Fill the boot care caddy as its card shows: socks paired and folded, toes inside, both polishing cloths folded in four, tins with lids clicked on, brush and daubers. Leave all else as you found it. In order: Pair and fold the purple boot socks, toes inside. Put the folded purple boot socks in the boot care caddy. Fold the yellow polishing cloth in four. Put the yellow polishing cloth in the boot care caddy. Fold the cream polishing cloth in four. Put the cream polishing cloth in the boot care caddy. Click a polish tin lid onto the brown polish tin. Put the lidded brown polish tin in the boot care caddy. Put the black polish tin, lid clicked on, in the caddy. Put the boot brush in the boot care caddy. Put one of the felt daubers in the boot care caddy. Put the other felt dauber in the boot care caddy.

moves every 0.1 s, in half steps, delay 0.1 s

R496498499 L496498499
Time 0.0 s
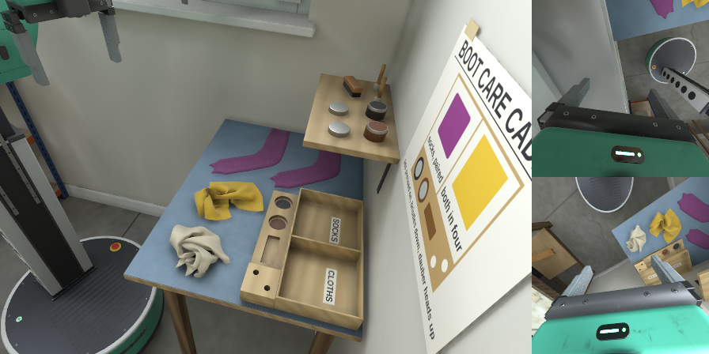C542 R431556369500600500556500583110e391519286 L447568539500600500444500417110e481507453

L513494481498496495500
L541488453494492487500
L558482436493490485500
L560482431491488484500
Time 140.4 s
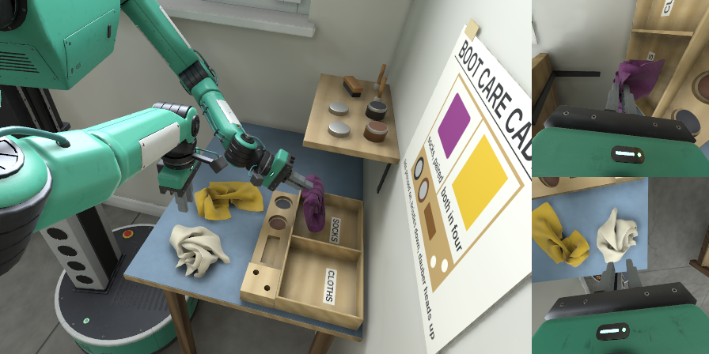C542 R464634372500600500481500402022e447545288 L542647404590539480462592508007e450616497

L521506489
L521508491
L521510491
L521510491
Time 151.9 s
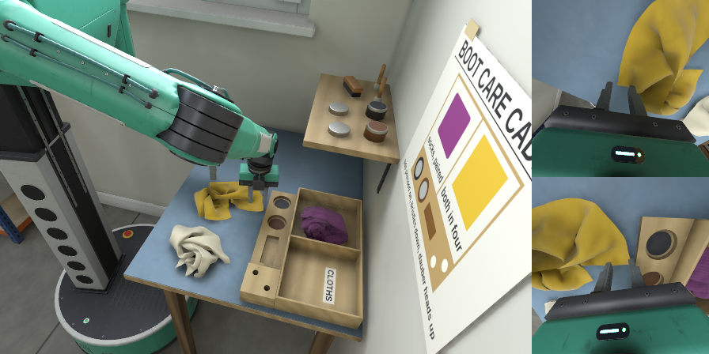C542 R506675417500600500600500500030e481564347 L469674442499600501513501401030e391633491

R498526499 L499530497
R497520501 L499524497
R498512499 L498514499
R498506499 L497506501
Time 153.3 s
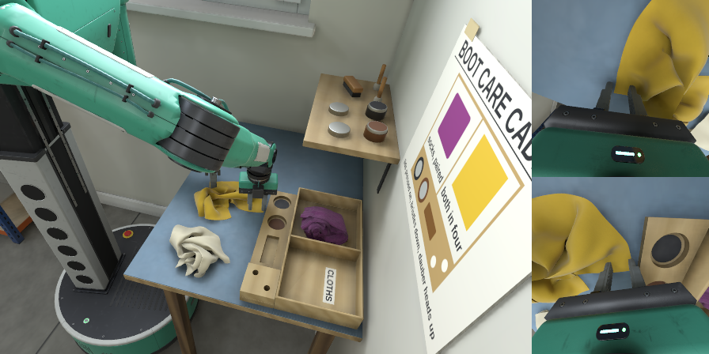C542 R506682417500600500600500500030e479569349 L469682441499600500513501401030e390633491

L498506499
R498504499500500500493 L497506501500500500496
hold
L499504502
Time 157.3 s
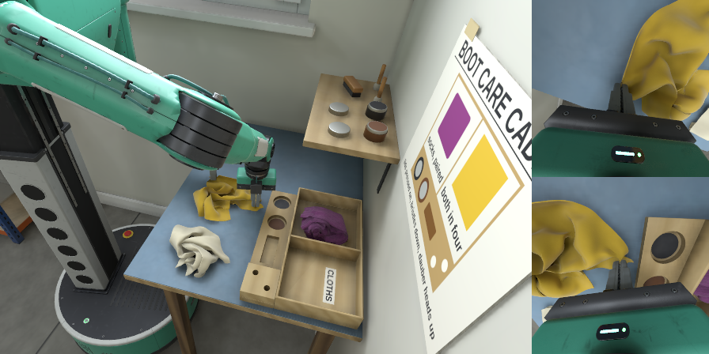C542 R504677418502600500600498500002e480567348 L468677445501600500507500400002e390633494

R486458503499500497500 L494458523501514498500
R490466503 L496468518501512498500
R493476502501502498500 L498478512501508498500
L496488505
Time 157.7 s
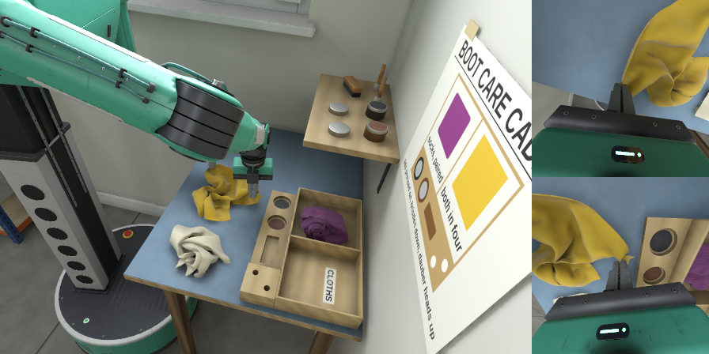C542 R502668418504600499600496499002e481561345 L467669449503600500497500400002e389633499

hold
R498498499 L498498499
hold
hold
L500500500
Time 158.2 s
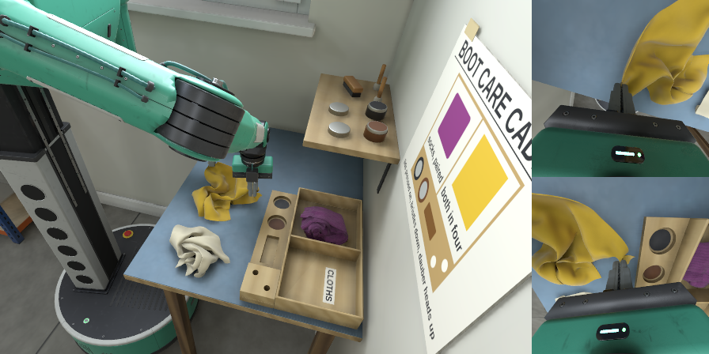C542 R502667418504600500600496499002e482560344 L467668449503600500496500400002e390633500

R500500500 L502500501 B499499501
R504500501 L504498501498502499500 B497498502
R504498500 L506498500 B496497502
R504498500500502500500 L508498501500502500500 B496497503
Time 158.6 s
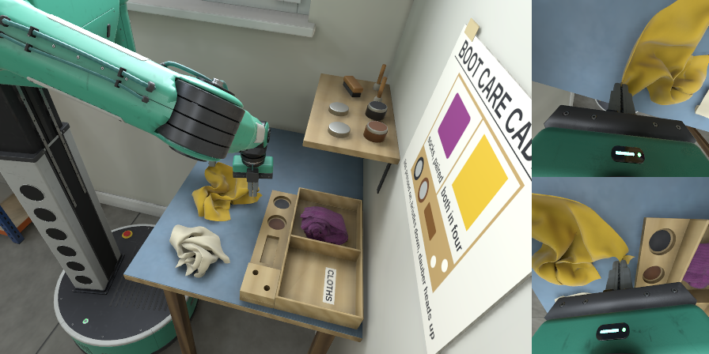C542 R502668418504600500600496499002e481560344 L467668449503600499496499400002e389633500

R509498499 L510498502 B495496504
R510500502 L513500505 B493496504
R513498500500502500500 L513500505500502500500 B493495505
R513498500 L514498503 B492494505
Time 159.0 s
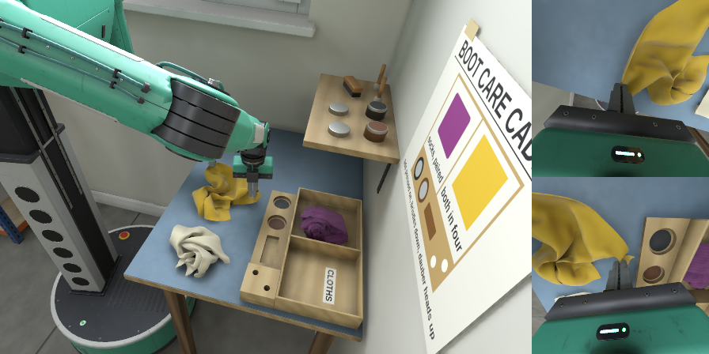C542 R502668418503600500600497499002e480560345 L467668449503600499496499400002e388633498

R515498501500502500500 L518498503500502500500 B491494506
R515498499500504500500 L520498503500504500500 B491493506
R516498502 L519498505 B490492507
R518500503501502498500 L522500504501502498500 B489492507
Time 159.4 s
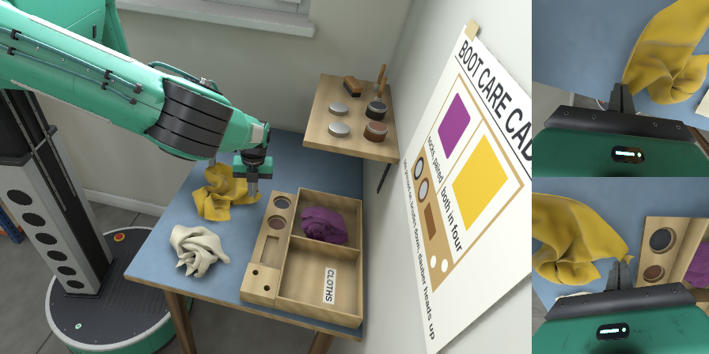C542 R502668418503600499600497499002e478560345 L467668449503600499495499400002e387633496

R519498501499504497500 L522498504501504498500 B489492507
R519496501 L523498506500504500500 B488492508
R523498502500504500500 L526498505500504500500 B487491509
R523498502 L526498505 B487491509
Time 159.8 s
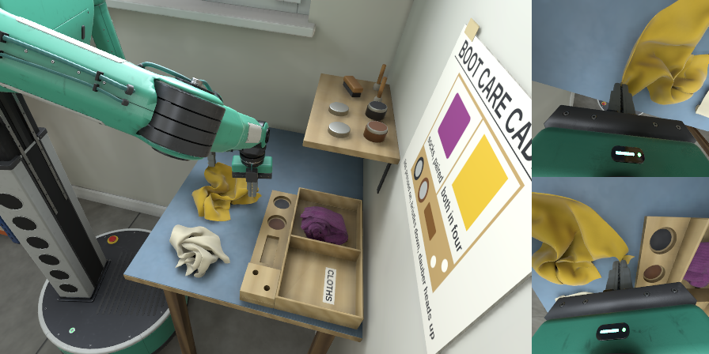C542 R502668418504600499600496499002e475561346 L467668449503600499496500400002e385633493

R522498499500504500500 L526498505500504500500 B487491509
R523498500500504500500 L528498506 B487490509
R523498500 L528498506500504500500 B487490509
R523498500500504500500 L528498504 B487490509
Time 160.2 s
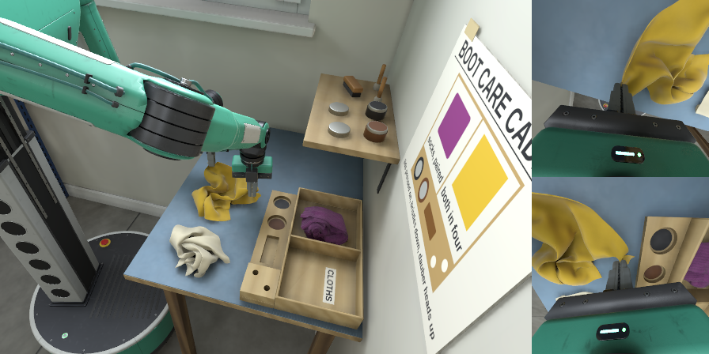C542 R502668418503600499600496499002e471562346 L467668449503600499496500400002e383632490

R523498500 L528498506500504500500 B487490509
R523498500501504498500 L526498505 B486490509
R522500499501504498500 L526498505501504498500 B486491508
R521498501500504500500 L526498505 B487491509
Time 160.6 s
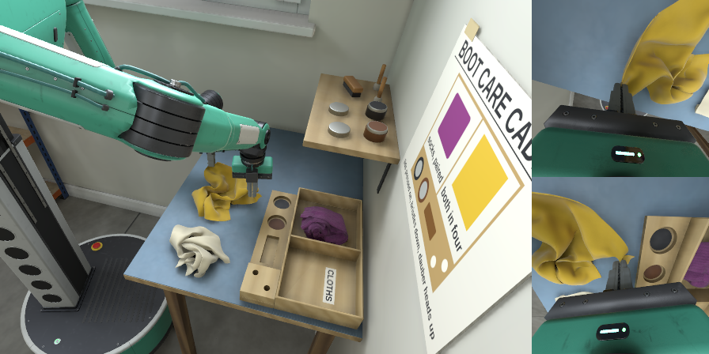C542 R502668418504600499600496499002e467563347 L467668449502600499496500400002e381631486

R521498501500504500500 L528498506500504500500 B488491509
R523498502 L528500506 B488491508
R522498499500504500500 L526498505498504499500 B488491508
R520498499 L522498504 B488491508
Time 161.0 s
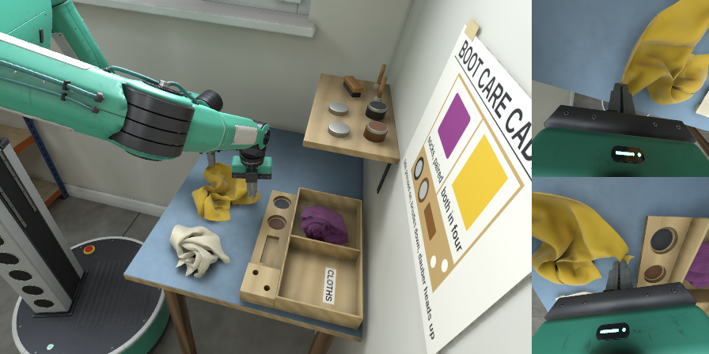C542 R501668418503600500600497499002e463564348 L467668449503600499496500400002e380630483

R519498501499502497500 L520498503501502498500 B489492507
R517498500499502497500 L520496503501504498500 B490493507
R516498502500502500500 L519498505500504500500 B490493507
R516498502500504500500 L519498505 B491493506
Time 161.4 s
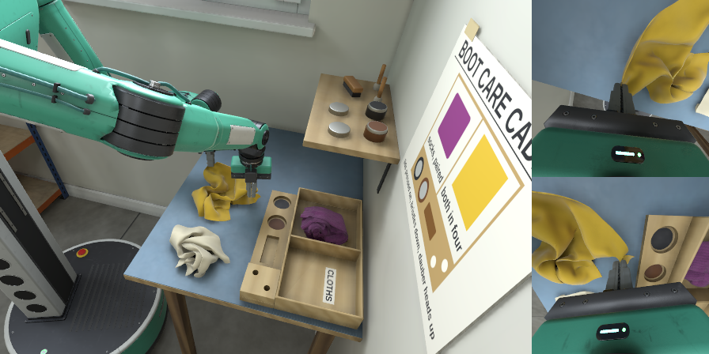C542 R501668418504600499600496499002e459565349 L466668449503600499495500400002e378629480

R513498500 L516498502500502500500 B492494505
R511498498500502500500 L515498501 B492495505
R509498499 L512498502 B493495505
R506498500 L509498503500502500500 B494496504
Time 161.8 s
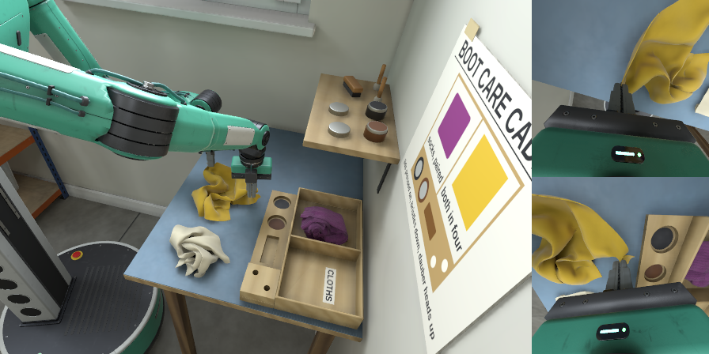C542 R501668418504600499600496499002e456566350 L466668449503600499496499400002e377628478

R506498500500502500500 L507498503 B495497503
R506498500 L506498502 B496497502
L504498501 B498498502
R501498498 L503498499 B498499502
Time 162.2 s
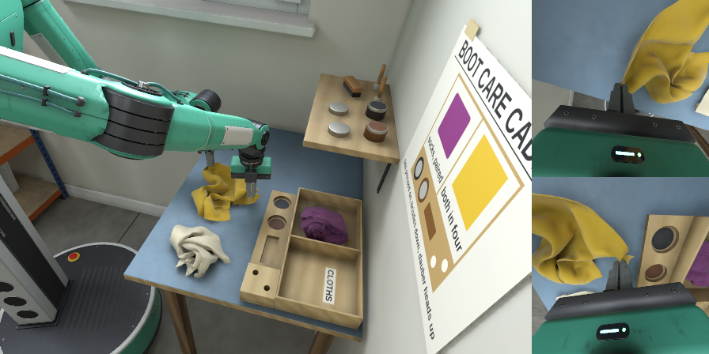C542 R501668418503600499600497499002e455566350 L466668449503600499496499400002e376627476

hold
hold
hold
hold
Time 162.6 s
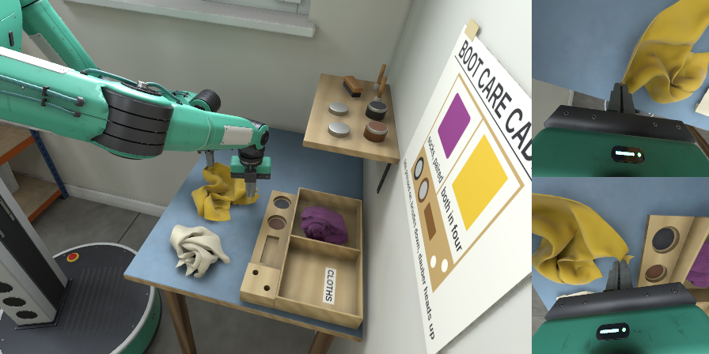C542 R501668418503600499600497499002e454566351 L466668449503600499496499400002e376627476

R492486499 L498488506501508498500
R485472501501502498500 L495478513501516498500
R478460502499504497500 L493468519501522498500
R474456501499504497500 L494464521501526496500
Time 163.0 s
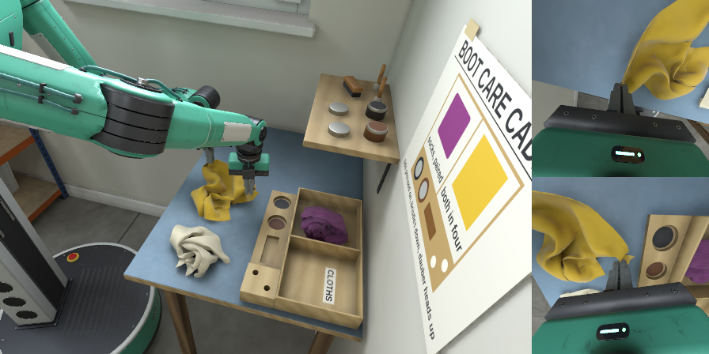C542 R499665418504600499600496499002e455564349 L466666451504600499490500400002e375627478

R474456501501504496500 L494462523501528496500
R471456502501504496500 L494464523501528496500
R470458501499504497500 L492466522500528496500
R467460503499504497500 L492466522501528498500
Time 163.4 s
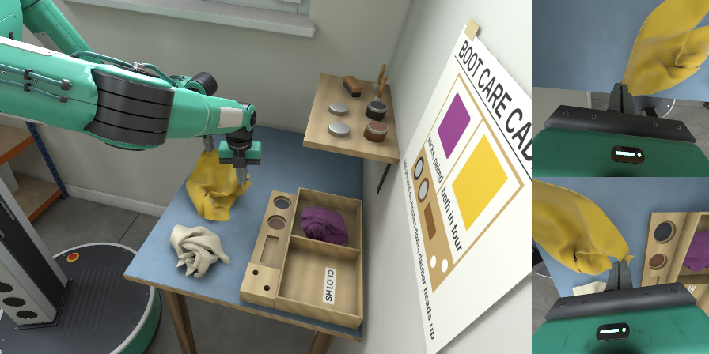C542 R494656419507600499600493496002e458557343 L464658456507600500470502405002e375625486

R467462503499504497500 L490466522501528498500
R467464503501506498500 L490466520501528496500
R465466502501506498500 L490470520501528496500
R461466501499504497500 L490470520501528496500
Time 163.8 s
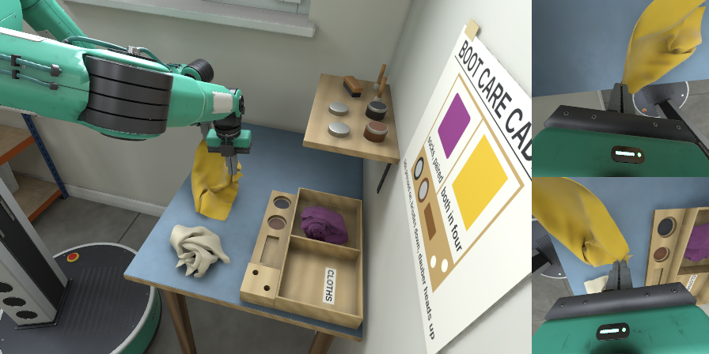C542 R486647419509600498599491491002e459550340 L462650461509600499448504415002e374623494

R461468501500504496500 L489470517501528496500
R460468500 L487470517501528496500
R458470499499504497500 L487472519504528495500
R455470500500504496500e503474499 L487472519504528495500
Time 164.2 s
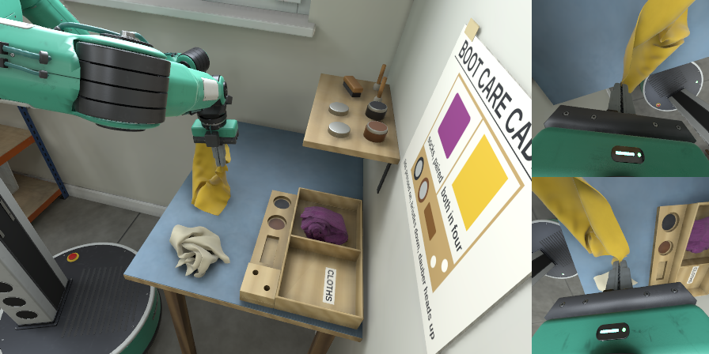C542 R477640419511599498599488489002e460545338 L460644465512599498431507428002e374620502

R454472502500504496500 L485474518502526494500
R454474502500504496500 L486474516502526494500
R452476502 L486474516503528497500
R452478502501504498500 L486474516503528497500
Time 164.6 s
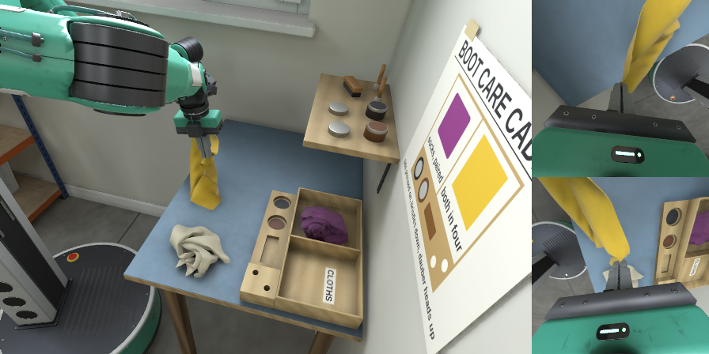C542 R467634420515599497598485486002e460540338 L457638469516599497418512444002e371617510

R454480502500504496500 L484476515504528495500
R452484503500504496500 L482478513504528495500
R452486503 L482478513502528494500
R452486503500504500500 L482478513502528494500
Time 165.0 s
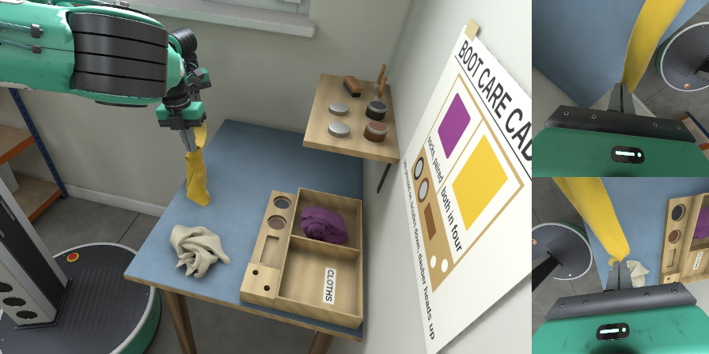C542 R457631421517598496597482483002e460538339 L454634473518598497408516464002e369613518

R454486504501504498500 L481482512504528495500
R453488506e501490522 L479484509506528496500
R451488505499502497500e501492522 L478484509505526498500e486484525
R449488505e499500519 L475484510505526498500e483478523
